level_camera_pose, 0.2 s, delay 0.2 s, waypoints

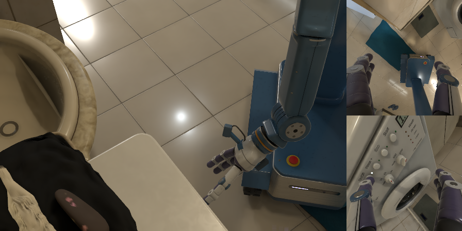R 82 978 521, -68 68 -26, 17 50 85, 126, tips 0 -74 146, 12 74 147, -12 74 147. L 672 848 492, 0 100 0, -98 0 18, 126, tips 0 75 145, 12 -74 147, -12 -74 147. Camera 1736, -1 81 59, 100 1 0
R520744380432568474517550585126t500500500i500500500m500500500 L668712373500600500402500518126t500500500i500500500m500500500

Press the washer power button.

R522744385432569474518550585126
